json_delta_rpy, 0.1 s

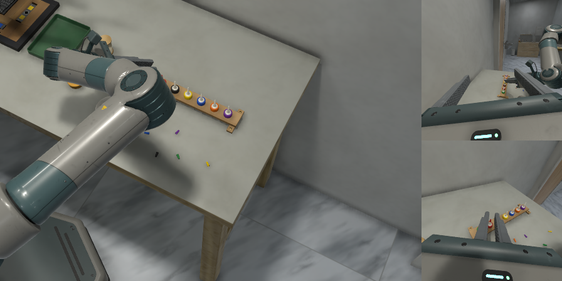R 602 132 117, 86 -7 -50, -8 -100 0, 16. L 479 386 302, 75 -65 -14, -64 -76 13, 128. Camera 276 -714 1324, 26 41 -87, 88 -48 4

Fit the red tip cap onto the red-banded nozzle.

{"right": {"position": {"x": -4.0, "y": 0.2, "z": 11.5}}}
